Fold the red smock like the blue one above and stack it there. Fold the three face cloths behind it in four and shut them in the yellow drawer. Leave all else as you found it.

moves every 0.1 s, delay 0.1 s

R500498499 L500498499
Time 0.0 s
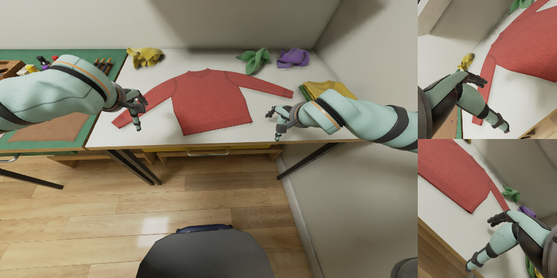C559 R556595322500600500494500600081t513490603i518589604m503590605e624547262 L449582321500600500506500400080t513510603i518411604m503410605e382545267 E496541

R500497499 L500497499
R500494499e499496501 L500494499e501496499
R500489499501500500500e498491499 L500489498e501490497
R500485498e498487498 L500485497501500500500e502486496
R500482498e497485498 L500483497e503484495
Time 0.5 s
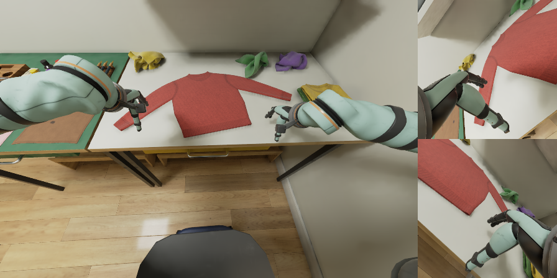C558 R556596323500600500494500600081t513490603i518589604m503590605e624548263 L449582323500600500506500400080t513510603i518411604m503410605e382546268 E496541

R499480499e497482498 L500480499e504480495
R500477499e496478497 L500477500e504477494
R500475499e497476497 L500475499e504476494
R500471499e497475497 L500472498e504475494
R500473499e497477497 L499473499e504476494
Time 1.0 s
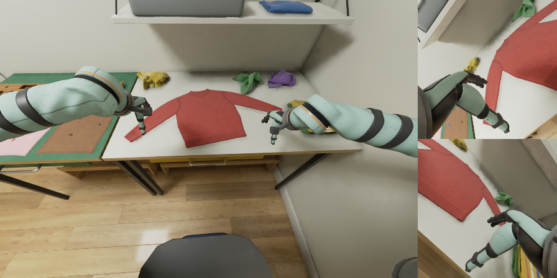C554 R556598332500600501494499600081t513490603i518589604m503590605e622551270 L449585331500600500506500400080t513510603i518411604m503410605e383548273 E496541

R500477499e497478497 L499476499501500500500e504478494
R499479499e497479497 L500478499e504479495
R500478499e497480497 L500479499e504480496
R500480499e497481497 L500480499e504481496
R500480499e497480498 L500480499e504480496
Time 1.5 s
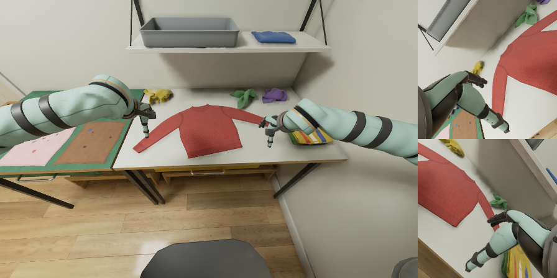C550 R555601340500600500493500600081t513490603i518589604m503590605e620552276 L448587339500600501507501400080t513510603i518411604m503410605e384550277 E496541

R499479499501500500500e497480498 L500480499e504481496
R499478499e497480498 L499478499e504481496
R500479499e497480498 L500478499e504480496
R500479499e497479498 L500479499e504480497
R500479499e497480499 L500480499e504481497
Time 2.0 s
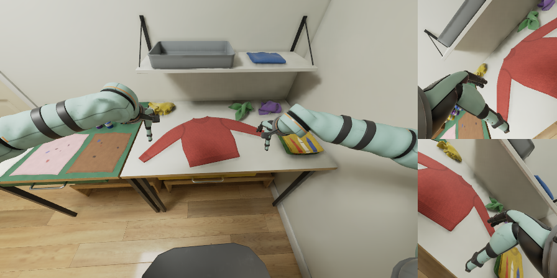C547 R555603347500600501493499600081t513490603i518589604m503590605e618554281 L448589346500600501506501400080t513510603i518411604m503410605e386552281 E496541

R500479499e497481499 L499480499e503482497
R500482499e497482499 L499482499500500500500e503483497
R500482499e497482499 L500482499e504483498
R500480499500500500500e497481499 L500480499e504482498
R500479499e497480499 L500479499e503481498
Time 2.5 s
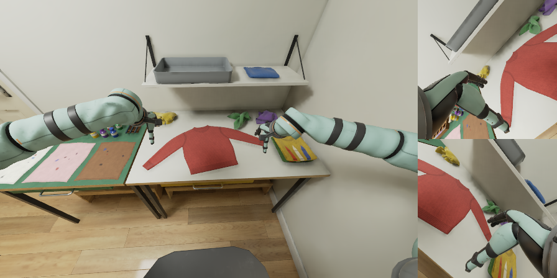C545 R554605352500600501493499600081t513490603i518589604m503590605e616554284 L447591351500600501507501400080t513510603i518411604m503410605e387552284 E496541

R499479499e497480500 L500479499e503481498
R499481499e497481500 L500481499e503483498
R500481499e497481499 L500481499e503482498
R500479499e497479499 L500478499e503480498
R500478499e497478500 L499478499e503479498
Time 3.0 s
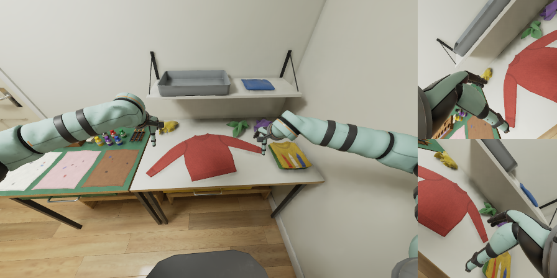C543 R554607356500600501493499600081t513490603i518589604m503590605e615556287 L447593355500600501506501400080t513510603i518411604m503410605e388555287 E496541

R500477499e497477500 L499478499e503479499
R500477499499500500500e497478500 L500478499499500500500e503480499
R499478499e497478500 L500479499e503480499
R499479499e498477500 L500478499e502479499
R500478499e498477500 L500478499e502479499
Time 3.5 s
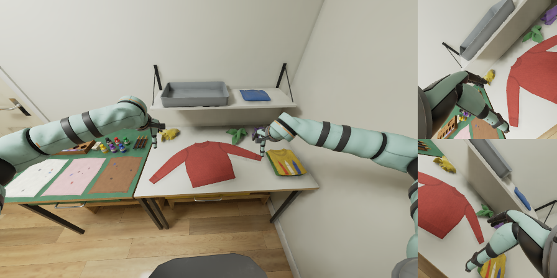C542 R554608359500600500493500600081t513490603i518589604m503590605e614554290 L447594358500600500507500400080t513510603i518411604m503410605e389555289 E496541

R500477499e499476500 L500478499e501479499
R500479498e498478501 L499479498e501481499
R500482499e498480501 L499481498e501483499
R500484499e498481501 L500485499e501484500
R499488499e498486501 L500489499e502490501
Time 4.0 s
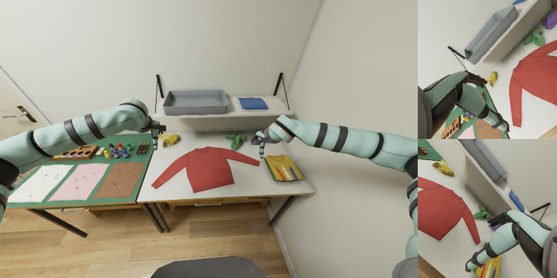C541 R554609361500600500493500600081t513490603i518589604m503590605e613555291 L446595360500600500507500400080t513510603i518411604m503410605e389556290 E496541

R499492499e500492500 L500493499e500494500
Re499496501 Le501498501
L499498499
hold
hold
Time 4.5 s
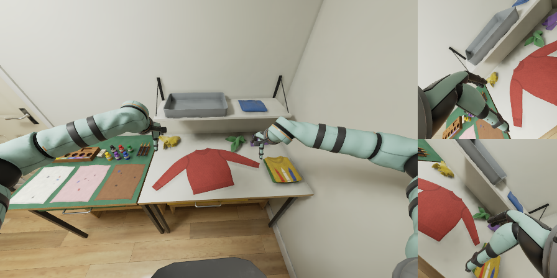C541 R553610361500600500493500600081t513490603i518589604m503590605e613554291 L446597360500600500507500400080t513510603i518411604m503410605e389556289 E496541

hold
E487497
E464492
E442488
E438487
E455491
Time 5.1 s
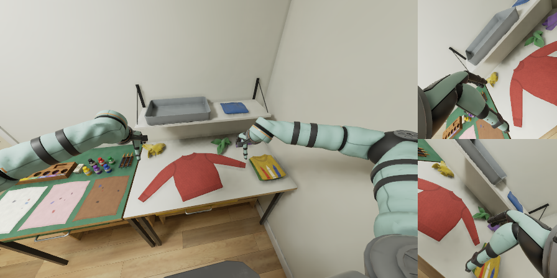C539 R531611367500600500477500597081t513490603i518589604m503590605e602554309 L426597349500600500523500403080t513510603i518411604m503410605e381557271 E487539

hold
hold
hold
hold
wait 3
B507497500
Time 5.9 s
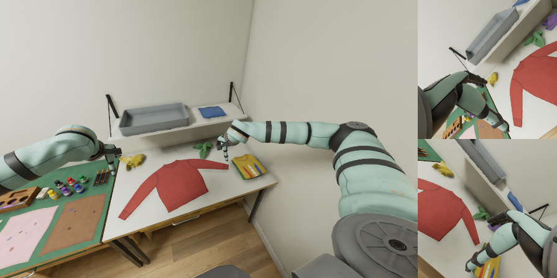C538 R515611370500600500466500594081t513490603i518589604m503590605e591555320 L412598340500600500534500406080t513510603i518411604m503410605e376558256 E480537

B521492500
B534487500
B542484500
B543483500
B538485500
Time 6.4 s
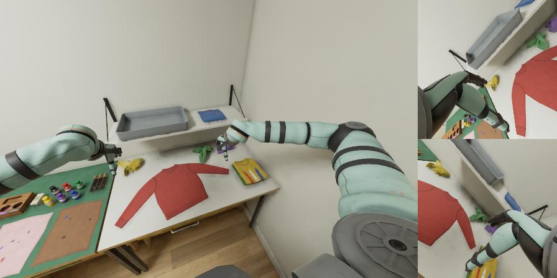C537 R515611371500600500466500594081t513490603i518589604m503590605e591555325 L412598341500600500534500406080t513510603i518411604m503410605e377558261 E480537

B528489500
B513495500
hold
hold
hold
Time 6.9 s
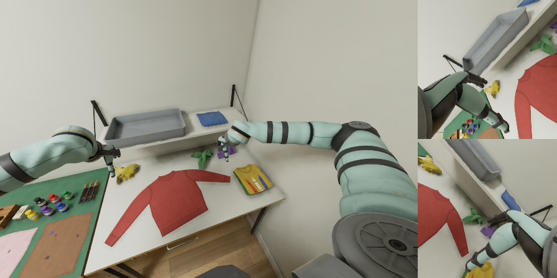C538 R515612367500600499466500594081t513490603i518589604m503590605e592554316 L412598337500600500534500406080t513510603i518411604m503410605e375557251 E480537

L500501506
hold
hold
hold
hold
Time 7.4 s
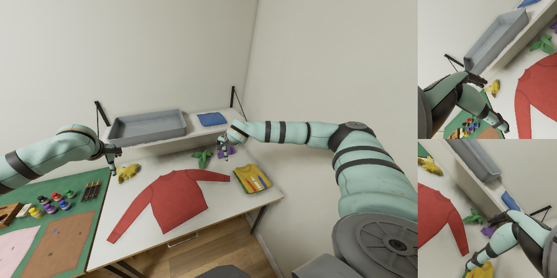C538 R515612370500600499466501594081t513490603i518589604m503590605e591555320 L412598340500600500534499406080t513510603i518411604m503410605e377558256 E480537

hold
R503491502501501500500
R507488515500503500500
R509486523500504500500
R510484526500505500500
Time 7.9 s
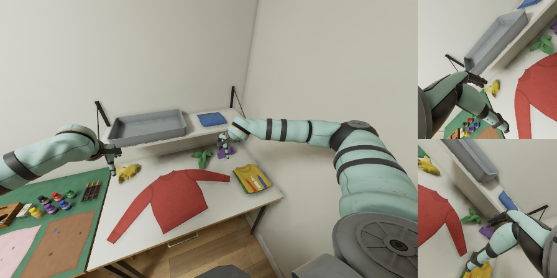C537 R516609374500600500468500595081t513490603i518589604m503590605e591554321 L412597340500600500534500406080t513510603i518411604m503410605e376557257 E480537

R512481526500506500500
R513479525500506500500
R513478524501505500500
R513477524501505500500 L500498497
R513479525501506499500
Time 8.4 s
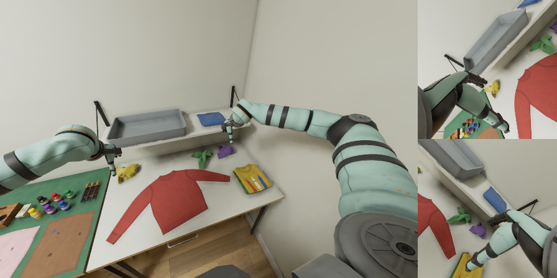C538 R523599388500600499478500597081t513490603i518589604m503590605e589550321 L412598339500600500534500406080t513510603i518411604m503410605e376557256 E480537

R512479527501506499500
R512479527501506500500
R513480527501506500500
R513479526501506500500
R512479525501505500500
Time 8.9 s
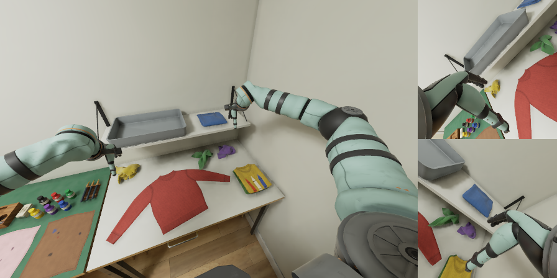C538 R530588403500600500489500599081t513490603i518589604m503590605e583546324 L412598340500600500534500406080t513510603i518411604m503410605e376557256 E480537

R512480524501506499500
R511481522501506499500
R509483520501504500500
R508486516501503500500
R504492508
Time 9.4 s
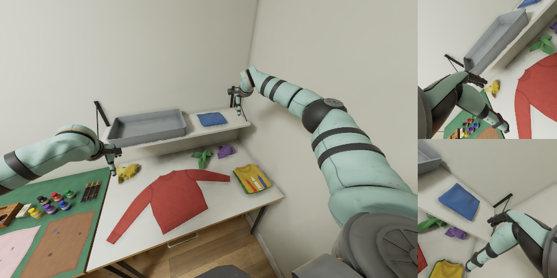C538 R537578418499600499499501600081t513490603i518589604m503590605e569542329 L412598340500600500534500406080t513510603i518411604m503410605e376557256 E480537

R501497501
hold
R501498498
hold
R498499497t500502501i500498501m500497500 Lt500498501i500502501m500503500
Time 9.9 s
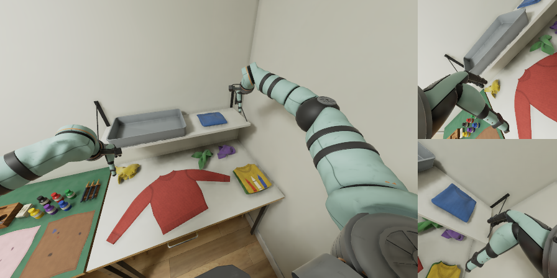C538 R538577420500600500500500600081t513490603i518589604m503590605e568542329 L412598340500600500534500406080t513510603i518411604m503410605e376557256 E480537

R491501493500499500500t500508501i500492501m500492500 L501498501t500492501i500508501m500508500
R484502488500497500500t500511501i500489501m500488500 L502497503500499500500t500489501i500511501m500512500
R478504483500495500500t500512500i500488500m500488500 L504497504500498500500t500488500i500512500m500512500
R474505481500493500500t500512500i500489500m500488500 L505496504500498500500t500488500i500511500m500512500
R472505480500492500500t500504500i500498500m500498500 L504496505500497500500t500496500i500502500m500502500
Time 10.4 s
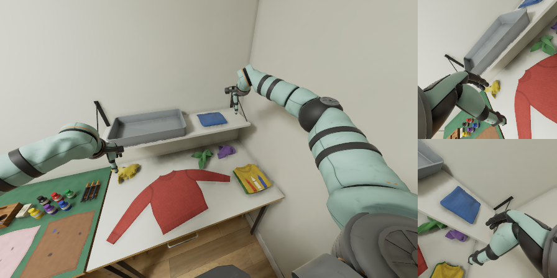C538 R531578416500600500496500600065t513500605i518578605m503579605e571542328 L413597341500600500535500406065t513500605i518422605m503421605e378557258 E480537

R470505478500492500500t501519499i500488500m500493499 L504496506t501481499i500512500m500507499
R469506478500493500500t500504500i500496500m500496500 L504495506501498500500t500496500i500504500m500504500
R469506479499493500500t500513499i500493500m500495500e494507502 L504496506501497500500t500487499i500507500m500505500
R469506479499492500500t499496500i500501500 L505496506500497500500t499504500i500499500
R470507478500492501500 L504495506500498500500
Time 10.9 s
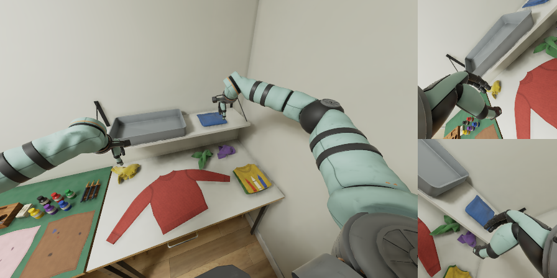C538 R515582405501600501481499598042t513514604i518567606m504570605e571544328 L415596345500600500540500408042t513486604i518433606m504430605e381556262 E480537

R470506478500493501500 L505496506500498500500
R470505479499493500500t500497500 L505496506500497500500t500503500
R469505479500492500500 L505495506501497500500
R469506478500492500500 L504496506
R470507478500493500500 L504496506500498500500
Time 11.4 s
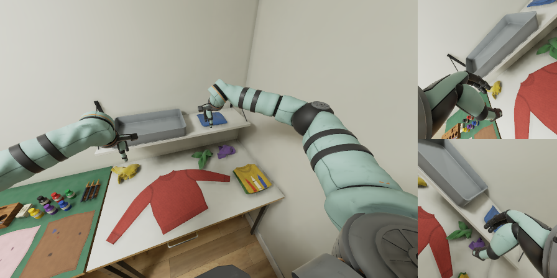C538 R497587394500600501467499594045t512510604i518568606m504569605e567545329 L418594349500600500544500410045t512490604i518432606m504431605e385555267 E480537

R469506479500493500500 L504496506500497500500
R471505480500493501500 L504496505
R474505481500493501500 L505496505500498501500
R477505483499494500500 L504496504
R482503486500495500500e487508502 L503496503501498500500
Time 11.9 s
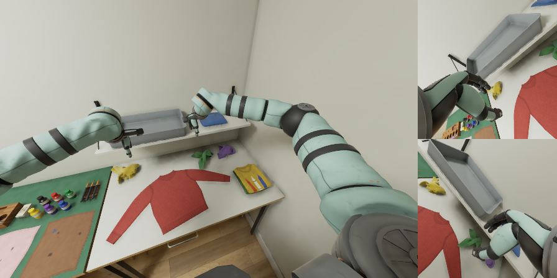C538 R481591383500600501455499589046t512510604i518568606m504569605e560547331 L420593353500600499548499412046t512490604i518432606m504431605e389554271 E480537

R490501492e492506501 L502497501
Re495502501 L501498500
R500499498
hold
hold
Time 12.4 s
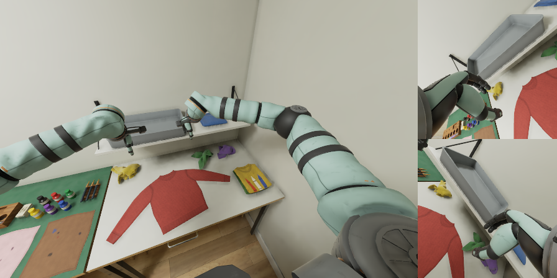C538 R476592380500600501451499587046t512510604i518568606m504569605e557549331 L421592355500600500550500413046t512490604i518432606m504431605e390554272 E480537

hold
R501497498 L500498498
L500497497
hold
hold
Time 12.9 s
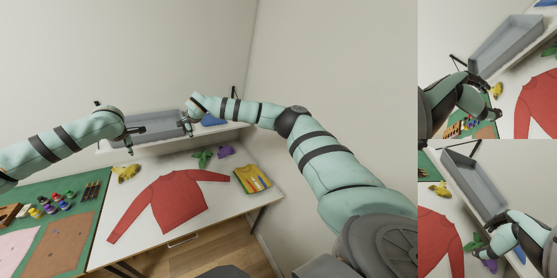C538 R476592380500600501451499587046t512510604i518568606m504569605e557549331 L421592354500600500550500413046t512490604i518432606m504431605e390554272 E480537

hold
L501499499 E508502
E531506
E558512
E574515
E568514
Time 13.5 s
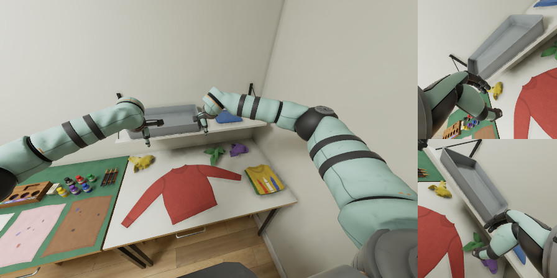C540 R506591381500600501469499595046t512510604i518568606m504569605e576548318 L448591368500600500532500405046t512490604i518432606m504431605e401553293 E491540

E544509
hold
hold
hold
hold
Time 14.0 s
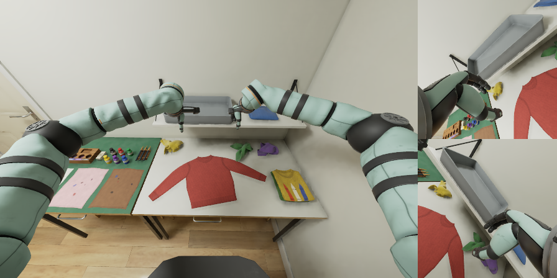C542 R530591379500600501484499599046t512510604i518568606m504569605e589547305 L470591374500600500517500401046t512490604i518432606m504431605e412552308 E500541

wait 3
R500500499e498501501 L500501499e502504501
R500504499e498502501 L500504499e502508501
R500509498e498505501 L500508498e502513501
R500511498e498508501 L500511498e501515501
R500515499e498513501 L500516499e501519501
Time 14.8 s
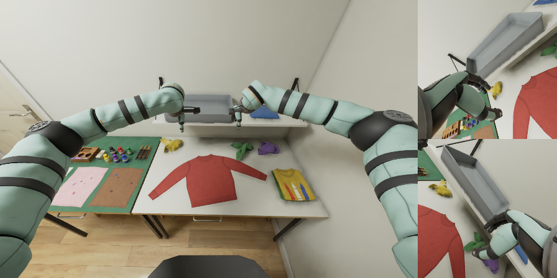C542 R530591379500600501484499599046t512510604i518568606m504569605e589545305 L470591374500600500517500401046t512490604i518432606m504431605e412552308 E500541

R500519499499500500500e498517502 L499519499e500522501
R500520499e498517502 L500520499e500523501
R500523499e499519502 L500523499e501525502
R500521499e499519502 L500522499e501524502
R500517498e500517502 L500517498e500520502
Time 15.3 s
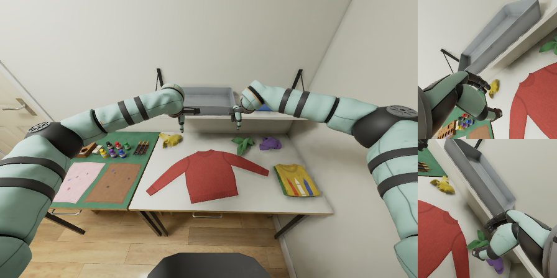C543 R530592377500600500484500599046t512510604i518568606m504569605e589543305 L470593373500600500517500401046t512490604i518432606m504431605e411555307 E500541

R500516498e500517502 L500515498e500519503
R500520498e500520503 L499520499499500500500e500523503
R500520499e500520503 L500520499e500524503
R500520500e500520503 L500520499e500523503
R500517499e500518503 L500517499e500520503
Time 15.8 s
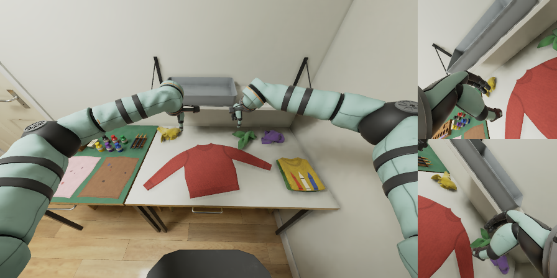C544 R530592375500600500484500599046t512510604i518568606m504569605e590540303 L469592370500600499517499401046t512490604i518432606m504431605e411553305 E500541

R500515499e500516503 L500515499e500518503
R500514498e500516503 L500514498e500517504
R500517498e500518504 L500517498e499520504
R500519499e500520505 L500519499e499522504
R499518500e500519505 L500518500e499521505
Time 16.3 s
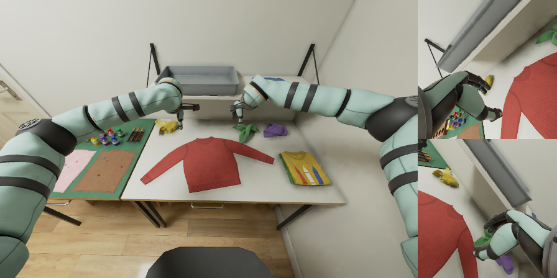C545 R530591372500600500484500599046t512510604i518568606m504569605e591539301 L470591367500600499516499401046t512490604i518432606m504431605e410553304 E500541

R500519499e501520505 L500520499e499522505
R500520499e502521505 L500520499e499523505
R500518499e501520505 L500517499e499521505
R500517498e501519505 L500517498e499520505
R500517498499500500500e501518505 L500517498e499520505
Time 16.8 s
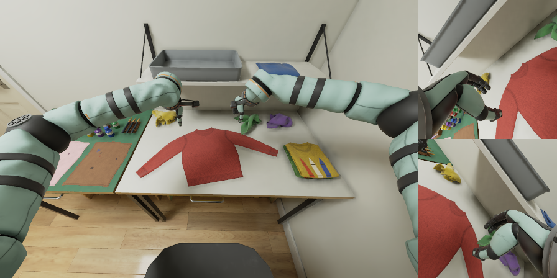C547 R530590367500600500484500599046t512510604i518568606m504569605e592537298 L470590362500600499516499401046t512490604i518432606m504431605e409552301 E500541

R500518499e501519506 L500517499e499520506
R500519499e502521506 L500519499e499522507
R500521499e502523506 L500522499e498524507
R500520499e502522506 L500520499e498523507
R499519499e502521506 L500519499e498522507
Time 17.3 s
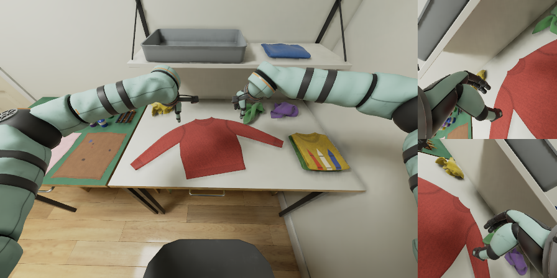C550 R530588360500600499484501599046t512510604i518568606m504569605e594534294 L470589356500600499516499401046t512490604i518432606m504431605e407550298 E500541

R500518499e502521506 L500517499e498521507
R500518498e502521506 L499518498e498521507
R500517498e502520506 L500517498e498520507
R500516499e502520507 L500516499e499519508
R500517499e502521507 L500518499e498520508
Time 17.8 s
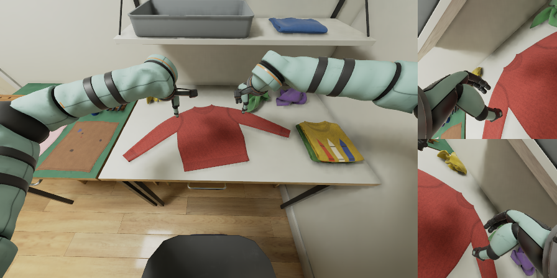C554 R530585353500600499484501599046t512510604i518568606m504569605e596531290 L470585348500600499516499401046t512490604i518432606m504431605e405547294 E500541

R500518499e502522507 L500518499e498521508
R500516499e503521507 L500516499e498519508
R500513498e503520507 L500513498e498517508
R500510498501500500500e502518506 L500510498e498515508
R500506498e501512505 L500506498e499509506
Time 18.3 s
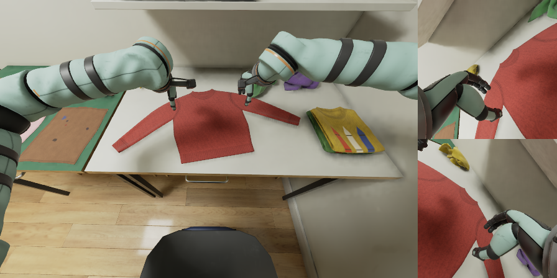C558 R530580345500600500484500599046t512510604i518568606m504569605e598527285 L469580340500600499516499401046t512490604i518432606m504431605e403542290 E500541

Le500503503
R500499498 L500499498501500500500
L500499498
hold
hold
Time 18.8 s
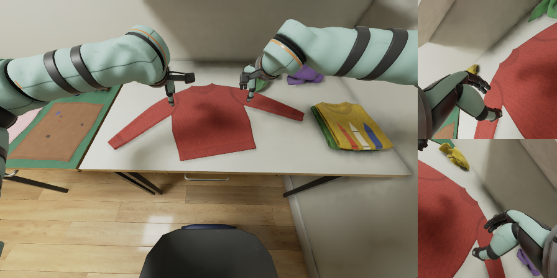C558 R530577342500600501484500599046t512510604i518568606m504569605e599526283 L469577338500600501516501401046t512490604i518432606m504431605e402540289 E500541

hold
R498503508 L500504507
R496506517 L500507515
R495509523 L500509521
R494511527 L501510524
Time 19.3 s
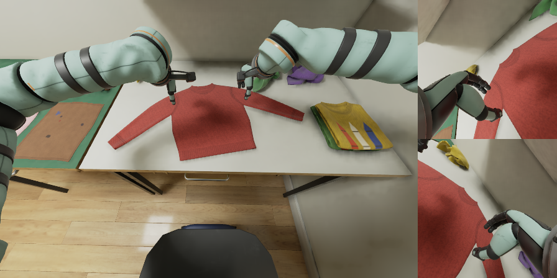C558 R529579348500600500484500599046t512510604i518568606m504569605e597527285 L470579343500600500516500401046t512490604i518432606m504431605e404542290 E500541

R494512530 L501512527
R494512531 L500512528
R494512531 L501512528
R493512531 L501512529
R493513530 L501514527
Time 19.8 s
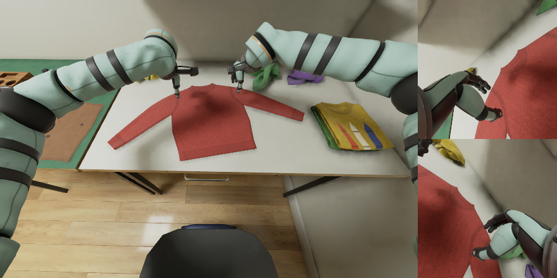C559 R525587367500600499484501599046t512510604i518568606m504569605e583535293 L470587360500600499516499401046t512490604i518432606m504431605e412549294 E500541

R494515529 L501516525
R496518525 L500517521
R497519520 L500518517
R498519515 L501518513
R499517510 L500516509
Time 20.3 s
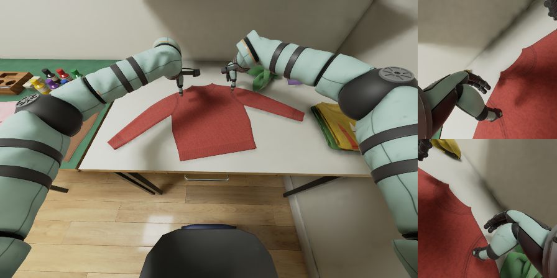C559 R523596379500600499484501599046t512510604i518568606m504569605e573542297 L470596371500600499516499401046t512490604i518432606m504431605e419554295 E500541

R499510504 L500509504
hold
hold
hold
L500499499
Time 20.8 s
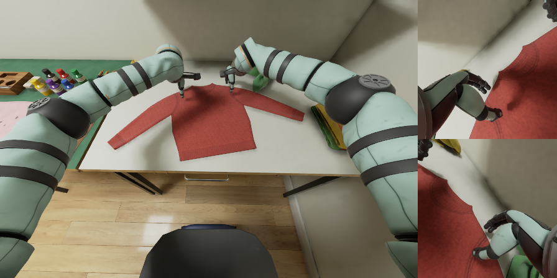C559 R522600382500600500484500599046t512510604i518568606m504569605e569546297 L470600373500600500516500401046t512490604i518432606m504431605e421556296 E500541

R500501499 L500502499
R500503499 L500503499
R500504498 L500504499
R500504498 L501504498
R500504498 L501504498
